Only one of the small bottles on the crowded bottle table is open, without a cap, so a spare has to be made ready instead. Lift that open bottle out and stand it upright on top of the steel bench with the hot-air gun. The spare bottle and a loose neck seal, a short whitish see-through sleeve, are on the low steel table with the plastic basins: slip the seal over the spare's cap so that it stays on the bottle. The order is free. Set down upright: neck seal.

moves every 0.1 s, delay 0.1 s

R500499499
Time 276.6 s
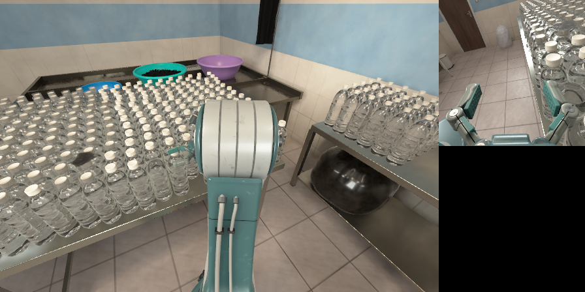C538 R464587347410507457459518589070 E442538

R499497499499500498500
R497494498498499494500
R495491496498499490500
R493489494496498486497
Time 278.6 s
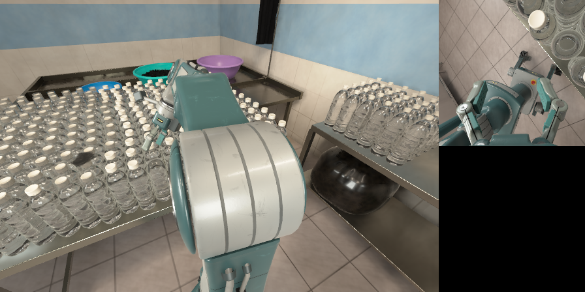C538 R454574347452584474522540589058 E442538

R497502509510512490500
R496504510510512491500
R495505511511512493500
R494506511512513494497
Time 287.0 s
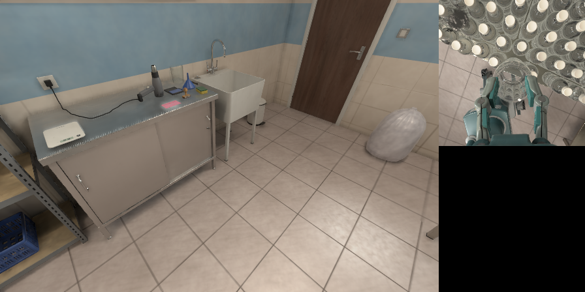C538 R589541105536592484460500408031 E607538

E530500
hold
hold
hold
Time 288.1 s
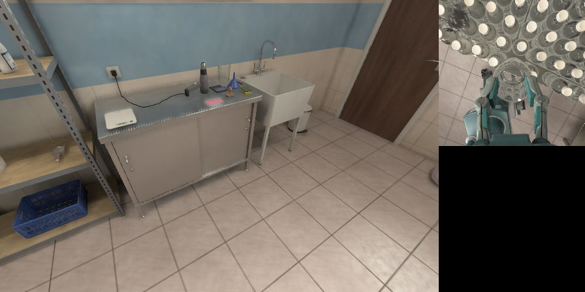C538 R567541092533592478445500417031 E617538

E413503
E387504
E365505
E347505
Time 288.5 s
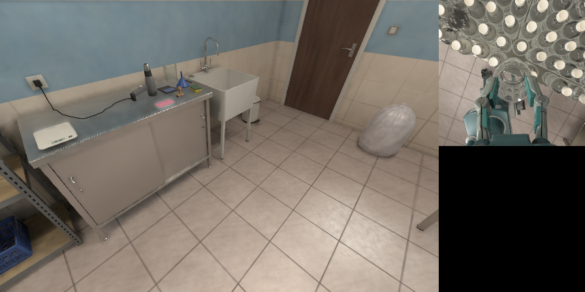C538 R606541120538592490474500403031 E599539

E334505
E327505
E325506
E329506
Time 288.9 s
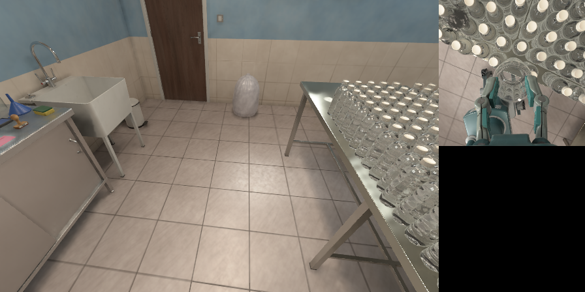C540 R648540212536592516541500409031 E560540

E339505
E354505
E373504
E397503
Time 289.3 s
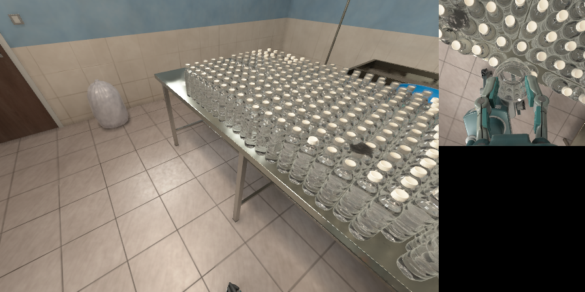C541 R621539313517592536591500458031 E519541

E424502
E454502
hold
hold
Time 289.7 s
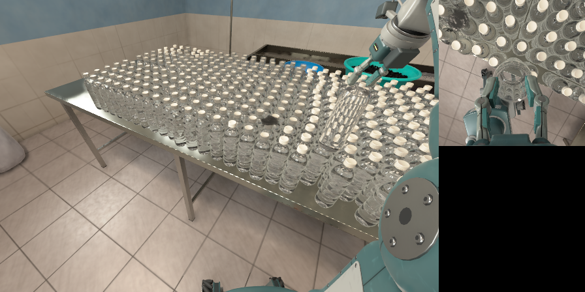C542 R580539352502592539600500495031 E497542

hold
hold
hold
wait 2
B499503505
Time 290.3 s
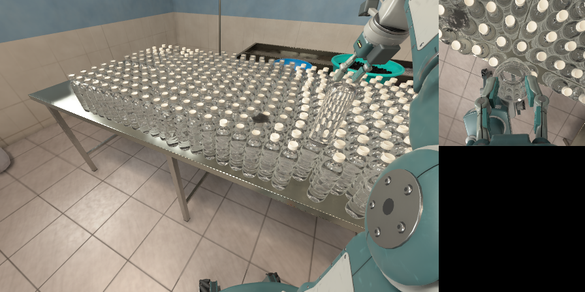C542 R576539354501592539600500497031 E495542

B496509516
B493516529
B490524541
B488530551
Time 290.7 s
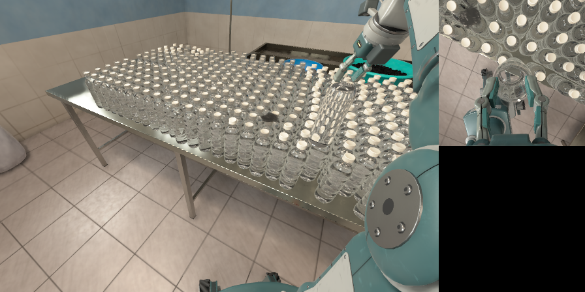C542 R576539354501592539600500498031 E495542

B485534561
B483537569
B481540573
B480541575
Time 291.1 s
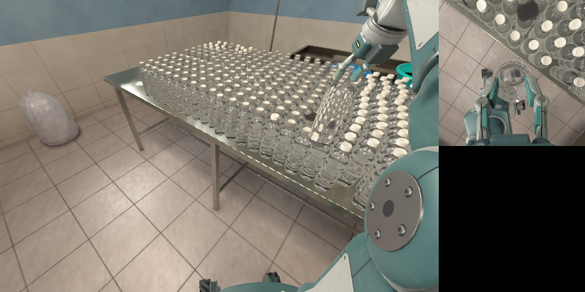C542 R575539354501592539600500498031 E495542

B480540575
B481539574
B483537570
B484534563
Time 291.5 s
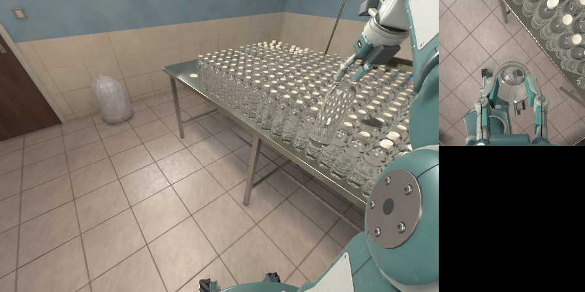C542 R576539354501592539600500497031 E495542

B487529553
B490524543
B493517531
B496509518
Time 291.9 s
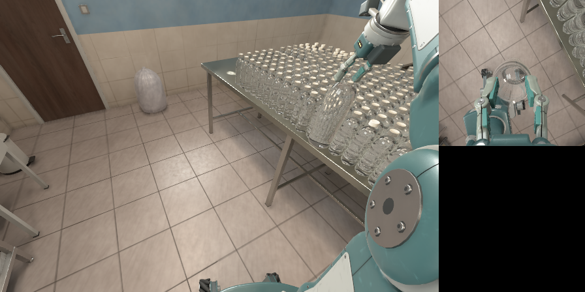C542 R577539354501592539600500497031 E495542

B499504508
B502505510
B504512521
B505521534
